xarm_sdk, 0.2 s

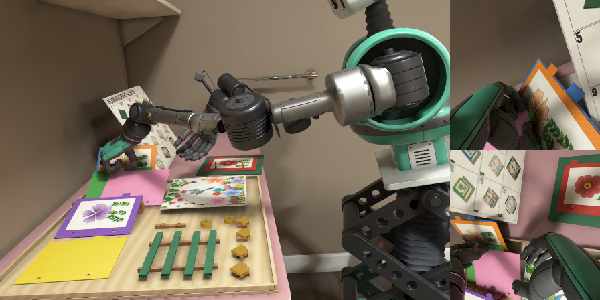R 602 61 126, 58 66 -48, 20 -69 -70, 36, tips 15 21 125, 21 72 125, 4 72 125, -12 73 121, -28 75 109. L 782 91 58, 11 -30 -95, -96 -26 -3, 9, tips 18 -30 106, 18 -64 107, 7 -43 74, -10 -40 66, -21 -39 59. Base. Camera 171 1006 385, 29 -92 -26, -96 -28 -7
right.set_servo_cartesian([602.2, 60.9, 126.2, -124.8, -32.0, -21.0])
right.set_gripper_position(322)
right.move_thumb(15.1, 20.9, 124.6)
right.move_index(21.0, 72.1, 125.3)
right.move_middle(4.2, 72.4, 125.4)
right.move_ring(-12.5, 73.4, 121.5)
right.move_little(-27.5, 75.1, 109.4)
left.set_servo_cartesian([781.8, 91.1, 58.2, -178.5, -18.4, -75.2])
left.set_gripper_position(80)
left.move_thumb(17.6, -29.7, 106.3)
left.move_index(17.9, -63.9, 107.5)
left.move_middle(6.6, -43.3, 74.4)
left.move_ring(-9.8, -40.1, 66.1)
left.move_little(-21.5, -39.1, 59.2)
base.move(0.0, 0.0, 0.0)

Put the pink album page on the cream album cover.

right.set_servo_cartesian([602.4, 60.9, 126.1, -124.8, -32.0, -21.0])
right.set_gripper_position(319)
right.move_thumb(14.7, 21.2, 124.8)
right.move_index(20.9, 72.3, 125.3)
right.move_middle(4.2, 72.5, 125.4)
right.move_ring(-12.5, 73.7, 121.5)
right.move_little(-27.5, 74.9, 109.4)
left.set_servo_cartesian([781.9, 90.9, 57.6, -178.5, -18.4, -75.2])
left.set_gripper_position(55)
left.move_thumb(17.7, -30.1, 106.3)
left.move_index(17.9, -59.9, 107.5)
left.move_middle(6.6, -43.3, 74.5)
left.move_ring(-9.8, -40.1, 66.3)
left.move_little(-21.0, -39.0, 58.6)
